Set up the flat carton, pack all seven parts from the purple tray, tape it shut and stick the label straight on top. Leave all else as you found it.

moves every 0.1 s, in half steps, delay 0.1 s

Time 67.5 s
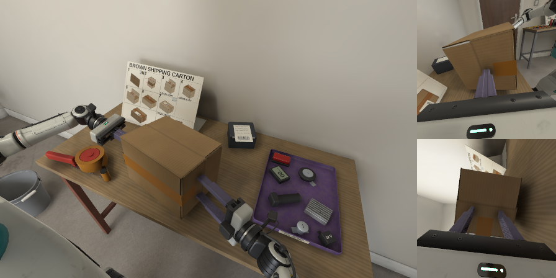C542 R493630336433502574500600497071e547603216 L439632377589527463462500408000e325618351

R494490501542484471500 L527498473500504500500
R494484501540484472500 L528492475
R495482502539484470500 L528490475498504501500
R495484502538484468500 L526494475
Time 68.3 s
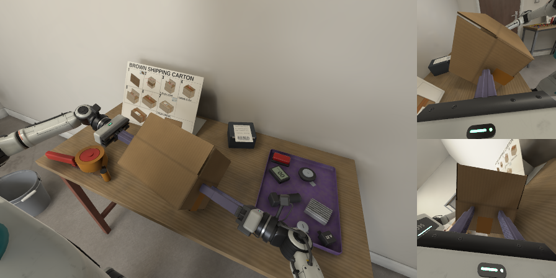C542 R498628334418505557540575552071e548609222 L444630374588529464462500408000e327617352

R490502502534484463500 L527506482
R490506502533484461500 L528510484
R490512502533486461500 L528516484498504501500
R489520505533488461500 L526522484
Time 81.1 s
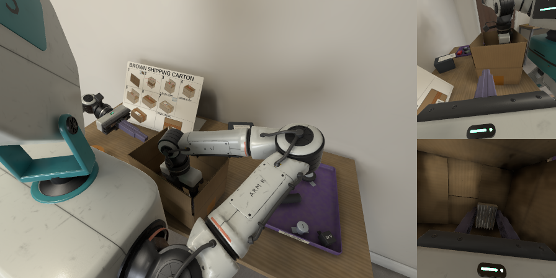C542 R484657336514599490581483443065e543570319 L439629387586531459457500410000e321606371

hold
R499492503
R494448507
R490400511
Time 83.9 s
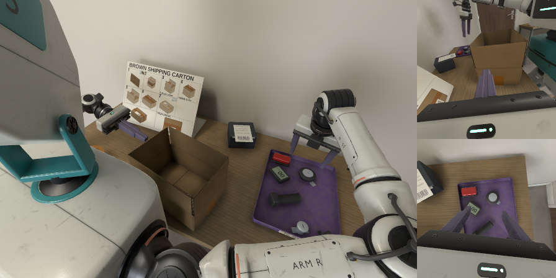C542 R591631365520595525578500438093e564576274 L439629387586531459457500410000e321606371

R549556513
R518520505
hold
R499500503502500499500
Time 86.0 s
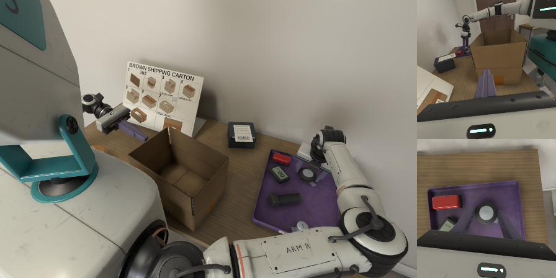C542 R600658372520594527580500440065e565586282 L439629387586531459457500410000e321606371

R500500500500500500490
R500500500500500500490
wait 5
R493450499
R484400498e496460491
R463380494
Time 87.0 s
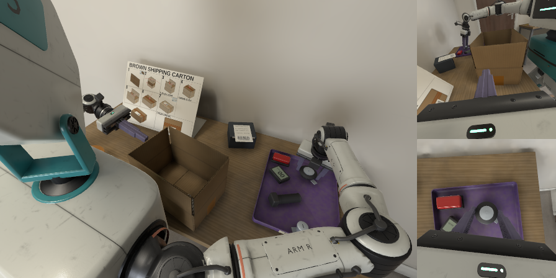C542 R598647372521594527580500440065e564582281 L439629387586531459457500410000e321606371

R441394489499500498500
R424410485497500497500
R410420485497498497500
R400428485497498497500
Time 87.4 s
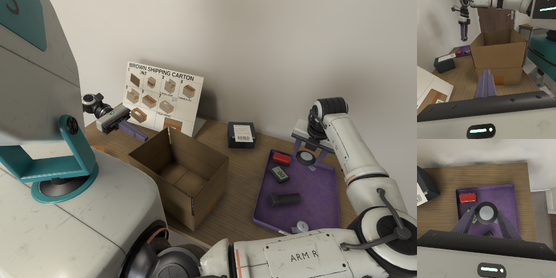C542 R582627369523594526580497440065e563575277 L439629387586531459457500410000e321606371

R396434482
R392440482497500499500e489464505
R389444481497498497500e485458511
R386448480495498498500
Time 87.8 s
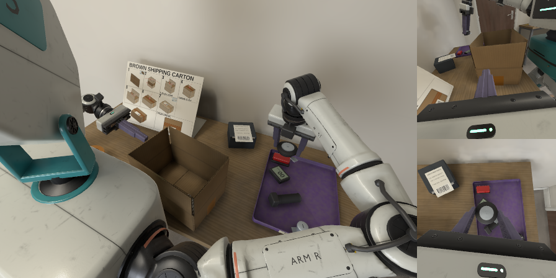C542 R559613365525593525581494441065e561567277 L439629387586531459457500410000e321606371

R386452480495498498500
R385458481497498497500
R383460481497500497500
R381462482497500497500e462444538
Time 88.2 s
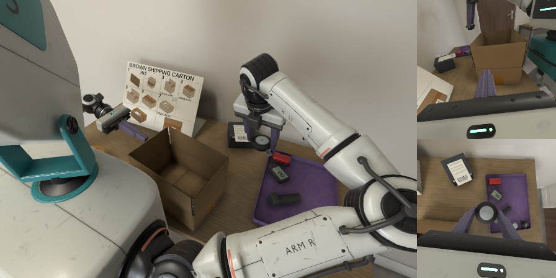C542 R534604360528593523581491442065e556558284 L439629387586531459457500410000e321606371

R380468480497498497500e455442542
R379474479e449446544
R379484479497498499500e444450546
R383504481497498499500e441456550
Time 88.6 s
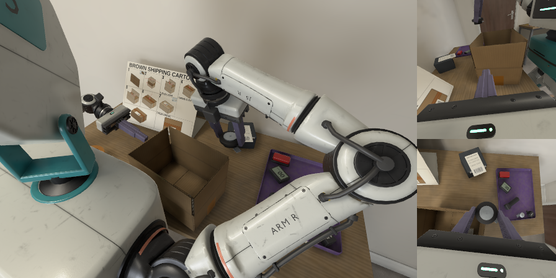C542 R509598356530593522581487443065e545546293 L439629387586531459457500410000e321606371

R392528482497500499500e442466552
R426562484495500498500e459488551
R463590490493500494500e475506548
R493612494492500492500e489522549
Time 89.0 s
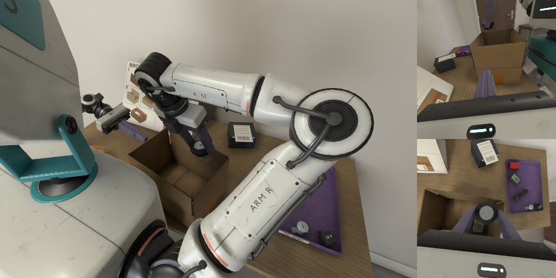C542 R492613352535592518580481443065e535542304 L439629387586531459457500410000e321606371

R511618495492500491500e495532548
R520620496492498491500e497538549
R520618496494498492500e496542550
R517612495e500544544
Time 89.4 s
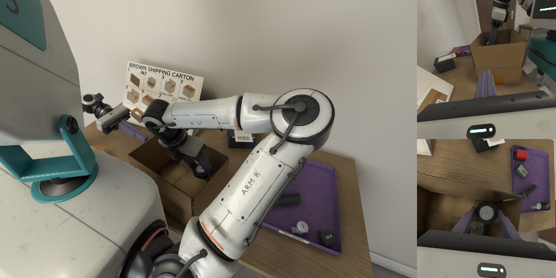C542 R496637352540591513579473445065e534550315 L439629387586531459457500410000e321606371

R514598496499500498500e503544536
R507572497e501538528
R502546499e499524518
R500522500e499508507
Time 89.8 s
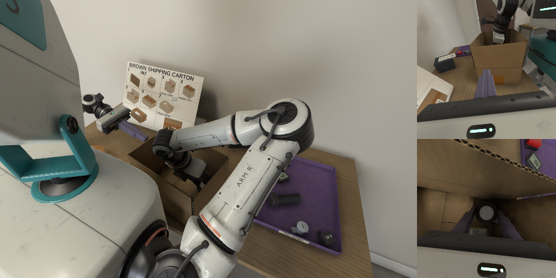C542 R498654351541590513579472445065e534558321 L439629387586531459457500410000e321606371

hold
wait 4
R500498500
hold
hold
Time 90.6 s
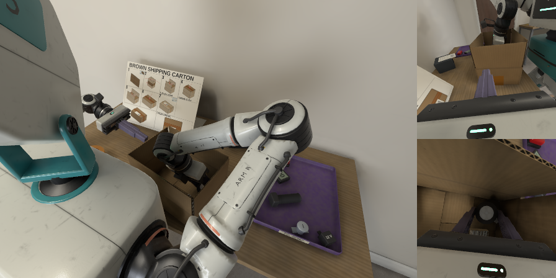C542 R498654351541590513579472445065e534558321 L439629387586531459457500410000e321606371

R500500500500500500510
R500500500500500500509
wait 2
R497492499
R482450495501500502500
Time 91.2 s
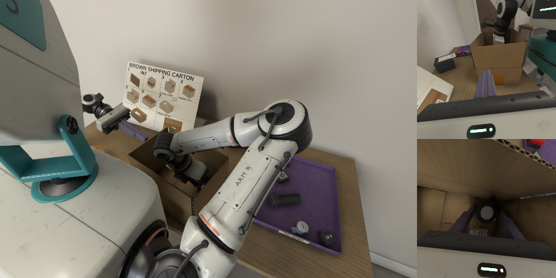C542 R498654351541590513579472445074e534558321 L439629387586531459457500410000e321606371

R469406494
R471384499503500503500
R483378505505500507500
R491378508504500509500
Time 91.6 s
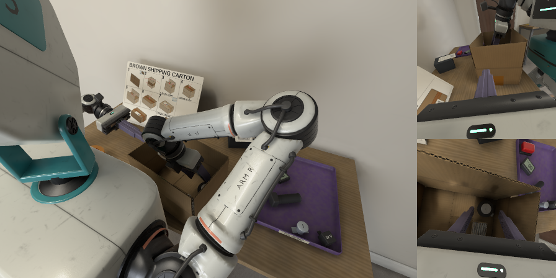C542 R492630351538591516580476444074e534548313 L439629387586531459457500410000e321606371

R493378510504502509500e504462450
R500380511503502507500e503466453
R514388507503504507484
R551416497504512509500
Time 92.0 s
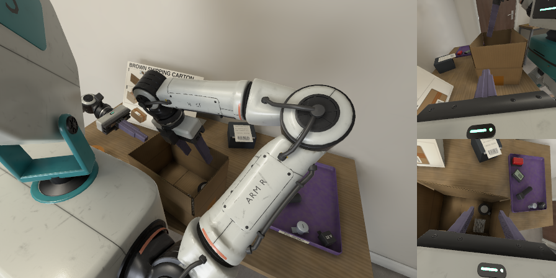C542 R493604353532593518580483443074e536541302 L439629387586531459457500410000e321606371

R587444490503520512500
R608480488502526514500
R616508486501532517500
R616526486499534518500
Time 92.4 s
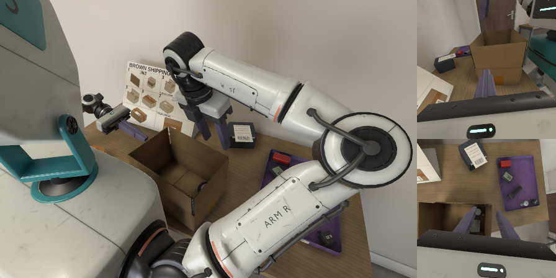C542 R514598350524596515569494428058e550550288 L439629387586531459457500410000e321606371

R616534486499536518500e548554440
R614544485498536516500
R609550485497536514500
R607556486496536515500
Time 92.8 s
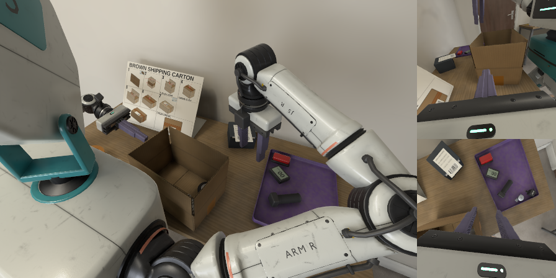C542 R536606348514599509551500414058e559562276 L439629387586531459457500410000e321606371

R604560487496536515500
R599568487495536513500
R591578489494534511500
R577590492495526509500e509532485
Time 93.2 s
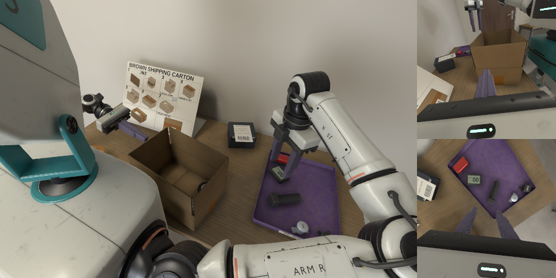C542 R558620345504600502526501403058e563573270 L439629387586531459457500410000e321606371

R561592495498518505500
R534560498499510503500
R511520500
hold
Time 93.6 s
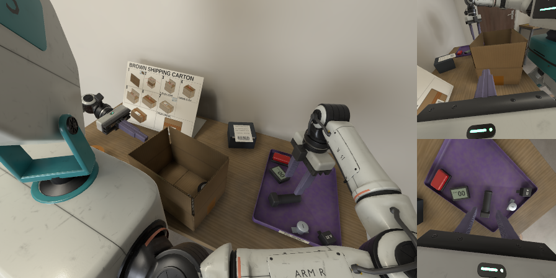C542 R569636343499600499514500401058e564577269 L439629387586531459457500410000e321606371

hold
hold
hold
R498540501
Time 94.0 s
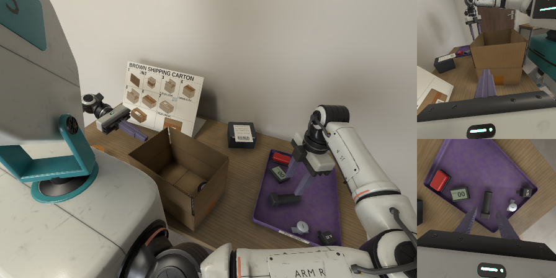C542 R569635343500600500514500401058e564577269 L439629387586531459457500410000e321606371

R497580499
R499594498
R499586498
R500566500
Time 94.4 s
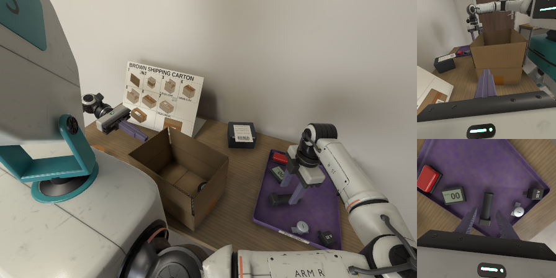C542 R569654343500600499514500401058e565582268 L439629387586531459457500410000e321606371

R500540500
R500518500
hold
hold
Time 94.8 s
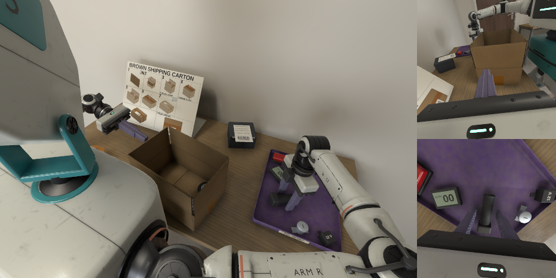C542 R569659343500600500514500401058e565584269 L439629387586531459457500410000e321606371

R500498500500500500460
R500498500500500500460
R500500500500500500460
R500500500500500500460
R500500500500500500468
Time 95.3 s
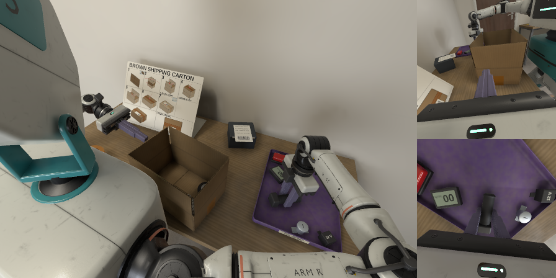C542 R569659343500600500514500401031e565584269 L439629387586531459457500410000e321606371

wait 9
R496450502e497482499
R492400501500498500500e495466498
R477378503500494500500e494462501
R462386503500490500500e492464508
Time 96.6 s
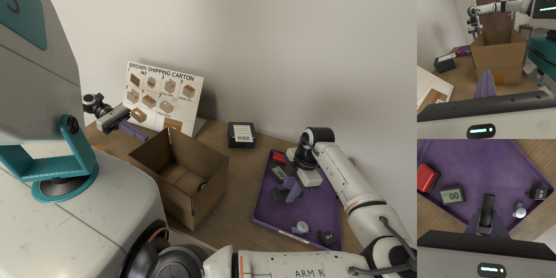C542 R567645343500600500515500401031e564579268 L439629387586531459457500410000e321606371

R448396505501486502500e492464512
R435402506502482504500e490462517
R423410509502478504500
R413418510501476502500
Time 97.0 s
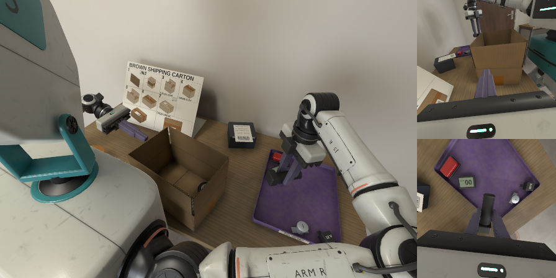C542 R555622345499600502527502404031e562571271 L439629387586531459457500410000e321606371

R406426510501476502500
R402432510502474504500
R398438512502474504500
R395442513503476503500
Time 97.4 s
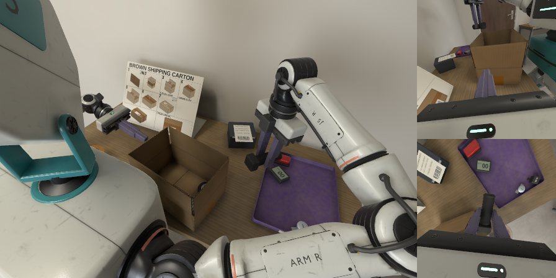C542 R534606347497600502545503411031e558562279 L439629387586531459457500410000e321606371

R392448512503476503500e469454540
R389454511502476504500e466452541
R387460512502476504500e463456545
R386468513503476503500e459462546
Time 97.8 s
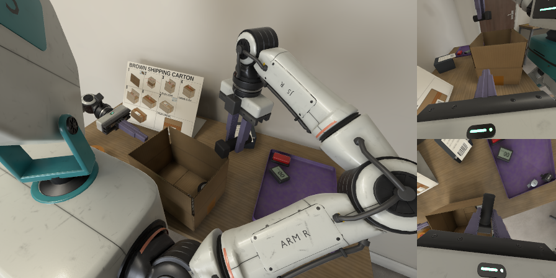C542 R507594350495600503562506422031e551551289 L439629387586531459457500410000e321606371

R384476514504476505500e455466548
R384486514503476503500
R386502513503476503500
R390522513503478503500
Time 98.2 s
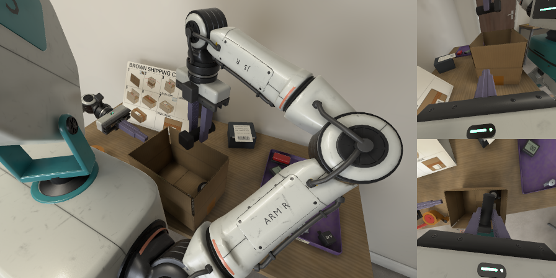C542 R485591352494600505574508433031e540544300 L439629387586531459457500410000e321606371

R407552512503484503500
R426578510504488505500
R449600509505494507500
R468610507506498508500
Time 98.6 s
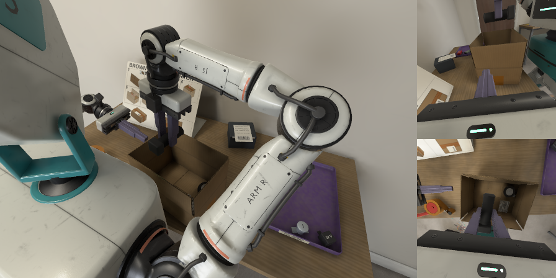C542 R465604354491599506581511443031e534546310 L439629387586531459457500410000e321606371

R478616505506498508500e516536521
R484618507506500508500e516538521
R485620506506500508500e511542526
R485618506505500507500
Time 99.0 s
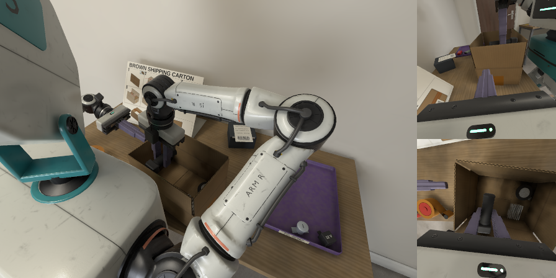C542 R460633355485598511581518444031e537554316 L439629387586531459457500410000e321606371

R487608506502500505500
R489596505
R495572502
R498546501
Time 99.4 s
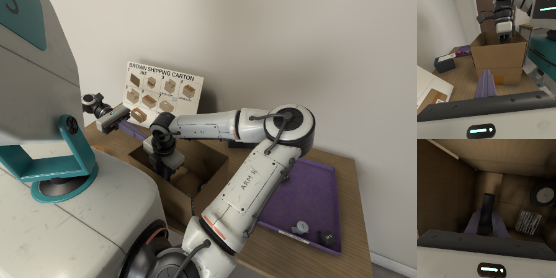C542 R457652356483598511580520444031e535563323 L439629387586531459457500410000e321606371

R502522499
hold
hold
hold
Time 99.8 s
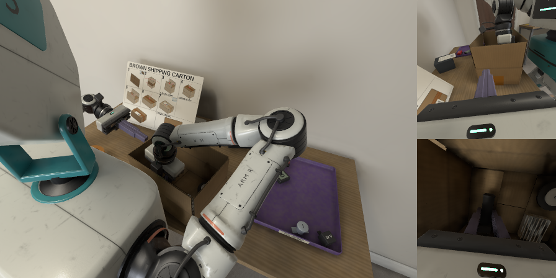C542 R457657356483598512580521444031e535564324 L439629387586531459457500410000e321606371

R500500500500500500510
R500500500500500500509
hold
hold
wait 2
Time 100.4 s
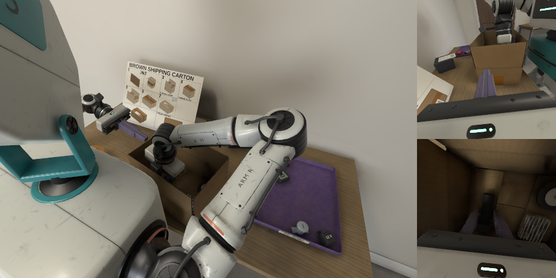C542 R457657356483598512580521444040e535564324 L439629387586531459457500410000e321606371

R505472498
R512422493
R516386491498500496500
R516376493498500495500e501446458
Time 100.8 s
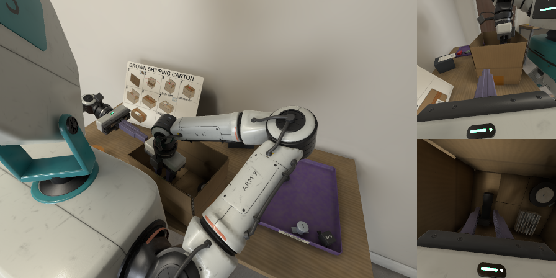C542 R460642355484598512580520444040e538558318 L439629387586531459457500410000e321606371

R515376495495500493500e495448463
R514376496493500494500
R520384491495500493500
R535398485496498495500
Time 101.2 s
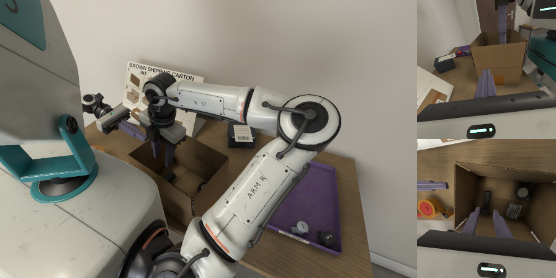C542 R464615354488599509581515443040e537548310 L439629387586531459457500410000e321606371

R559424476498494496518
R590458465501490497500
R608486457501486497500
R615504454503482497500
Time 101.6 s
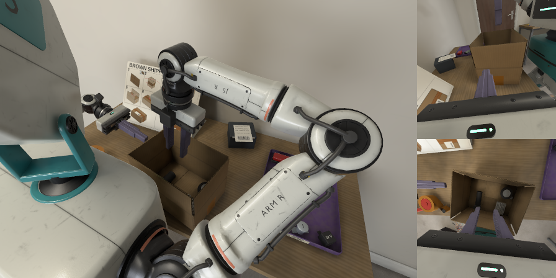C542 R481604347489599509585514449055e548551296 L439629387586531459457500410000e321606371

R616512456504478494500e563552409
R618516455506474493500e552556405
R617518453506474493500e545564404
R617522453504474494500e533566407
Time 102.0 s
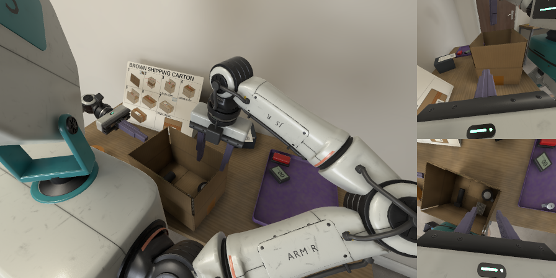C542 R507607337490599512593513466058e560565275 L439629387586531459457500410000e321606371

R616524456504474494500
R616524456506474493500
R616524456506474493500
R616524456506474493500
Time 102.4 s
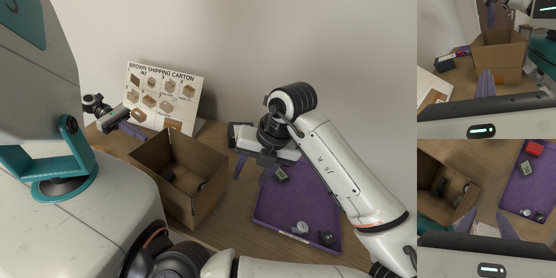C542 R532612327491599515598511486058e563580255 L439629387586531459457500410000e321606371

R616526456505474491500
R618528455505474491500
R618530455503474492500
R617532458505474491500
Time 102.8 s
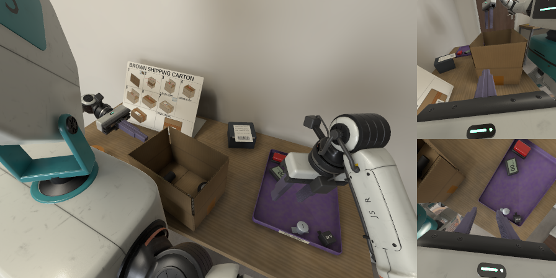C542 R557618318492598517600507506058e561590241 L439629387586531459457500410000e321606371

R615534459505474491500
R615538459503478492500
R614546461503482492500
R610554463503486492500
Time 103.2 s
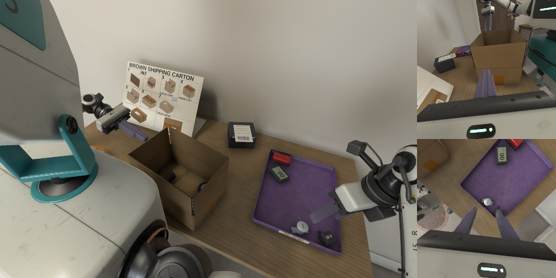C542 R582626309493598520597502524058e558594234 L439629387586531459457500410000e321606371

R586544471502492495500
R544522485
hold
R501500502498500496500
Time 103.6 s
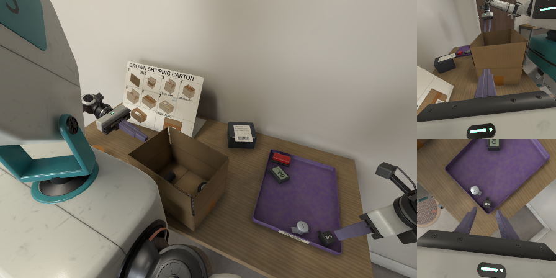C542 R593632305493598520596501527058e557594234 L439629387586531459457500410000e321606371

R501502502
R501522506
R498558516500498500500
R496582521
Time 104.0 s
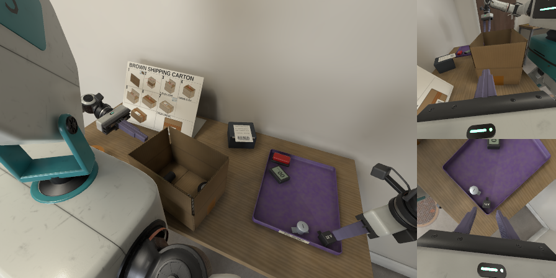C542 R593638306494598520596500528058e557594233 L439629387586531459457500410000e321606371

R496590521
R496576517
R498552510
R498526505
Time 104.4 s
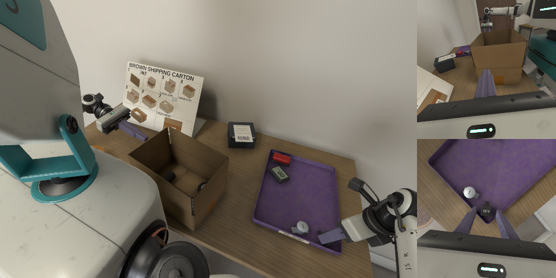C542 R592654310494598519596500528058e557594233 L439629387586531459457500410000e321606371

R499510503
hold
hold
R500498500500500500460
R500498500500500500460
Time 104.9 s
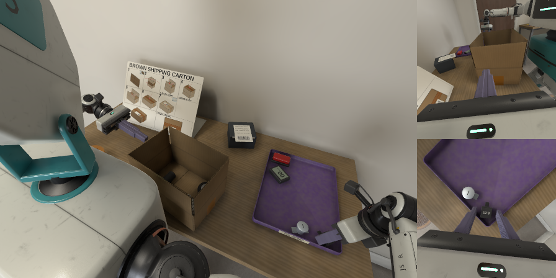C542 R592655310494598520596500528058e557595233 L439629387586531459457500410000e321606371

R500500500500500500460
hold
R500500500500500500460
R500500500500500500490
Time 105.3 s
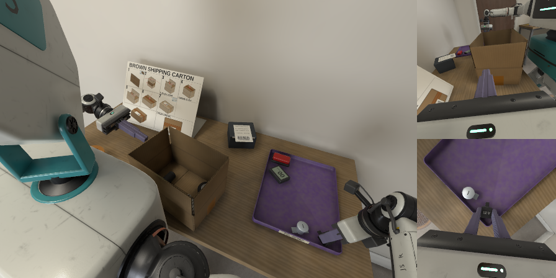C542 R592655310494598520596500528031e557595233 L439629387586531459457500410000e321606371

R500500500500500500490
R500500500500500500490
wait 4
R501448506
R499398518
R496384541500504500500
R491394560499508503500
